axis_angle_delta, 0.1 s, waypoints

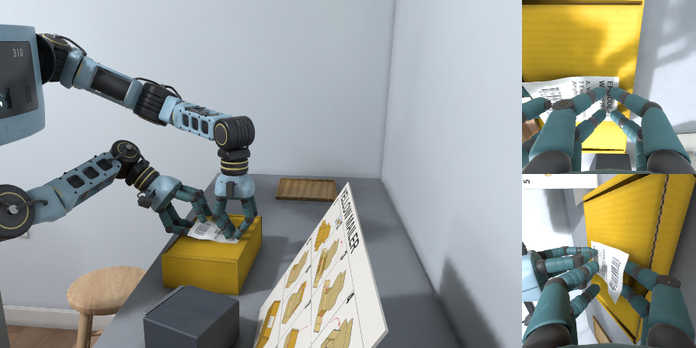R 469 95 103, 79 -5 -61, -61 4 -79, 30, tips 19 -21 131, 19 25 130, -19 21 131, -19 -21 131. L 555 88 90, 0 -1 -100, 100 -7 0, 5, tips 18 9 131, 19 -12 131, -19 -11 132, -19 10 131. Base. Camera 723 -844 501, -11 95 -28, 99 12 0

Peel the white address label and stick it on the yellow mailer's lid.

right position: -2.4 -0.5 0.3; rotation: -0.32 0.04 -0.95 0.2; gripper: 3.4; thumb: 0.0 0.0 0.0; index: 0.0 0.4 0.1; middle: 0.0 0.1 0.0; ring: 0.0 -0.1 0.0
left position: 0.1 0.1 -0.4; rotation: 0.63 -0.01 0.78 0.3; gripper: 0.8; thumb: 0.0 0.3 0.1; index: 0.0 0.0 0.0; middle: 0.0 0.1 -0.1; ring: 0.0 0.2 0.0
base: 0.0 0.0 0.0
